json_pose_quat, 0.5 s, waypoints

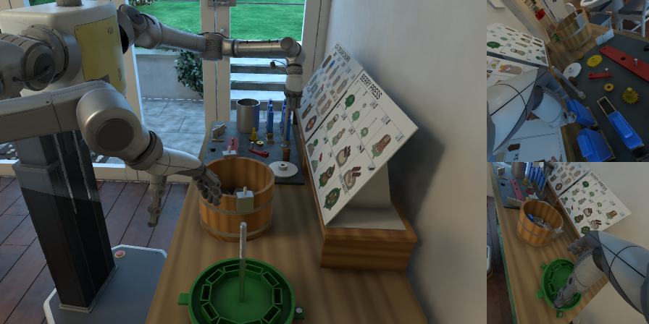R 462 -408 1055, 0 0 -100, 68 73 0, 104, tips 9 -10 133, 25 112 135, 6 113 135, -11 113 131. L 642 403 939, 0 0 -100, -12 99 0, 11, tips 15 -31 134, 17 -68 135, 7 -47 71, -11 -45 63. Base. Camera 653 -925 1463, -12 86 -50, 99 15 2
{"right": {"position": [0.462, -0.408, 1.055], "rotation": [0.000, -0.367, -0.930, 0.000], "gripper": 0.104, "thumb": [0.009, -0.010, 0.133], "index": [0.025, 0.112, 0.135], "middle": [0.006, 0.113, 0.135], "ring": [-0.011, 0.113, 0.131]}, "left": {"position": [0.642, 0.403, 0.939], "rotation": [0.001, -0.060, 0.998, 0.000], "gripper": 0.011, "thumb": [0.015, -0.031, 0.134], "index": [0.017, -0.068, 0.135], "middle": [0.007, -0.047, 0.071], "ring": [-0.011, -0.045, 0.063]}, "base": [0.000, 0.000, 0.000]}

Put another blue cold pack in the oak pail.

{"right": {"middle": [0.007, 0.113, 0.135]}, "left": {"position": [0.642, 0.402, 0.939], "gripper": 0.000, "thumb": [0.016, -0.043, 0.131], "index": [0.018, -0.056, 0.132], "middle": [0.007, -0.049, 0.067], "ring": [-0.011, -0.047, 0.060]}}
